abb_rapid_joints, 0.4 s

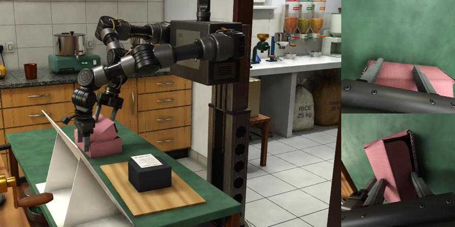R joints 99 -3 -118 92 -62 -12 94, 551 -3 113, 34 1 -94, -94 -3 -34, 61. L joints 86 -4 -124 39 -53 30 -34, 664 59 46, 1 -20 -98, 3 -98 21, 70. Torso joints 761. Base. Camera 1121 1677 618, -46 -85 -26, -88 47 0
T_ROB_R: MoveAbsJ [99.3,-3.4,-118.1,92.5,-62.3,-11.6,94.0], vmax, fine, tool0;
T_ROB_R: g_MoveTo 60.5;
T_ROB_L: MoveAbsJ [85.9,-3.9,-123.9,39.1,-53.3,29.5,-34.2], vmax, fine, tool0;
T_ROB_L: g_MoveTo 69.8;
Set_torso [760.7];
Set_base [0.0,0.0,0.0];

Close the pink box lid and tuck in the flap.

T_ROB_R: MoveAbsJ [97.0,-3.7,-119.2,91.4,-61.3,-13.6,93.3], vmax, fine, tool0;
T_ROB_R: g_MoveTo 75.0;
T_ROB_L: MoveAbsJ [85.8,-3.8,-123.8,39.1,-53.3,29.5,-34.1], vmax, fine, tool0;
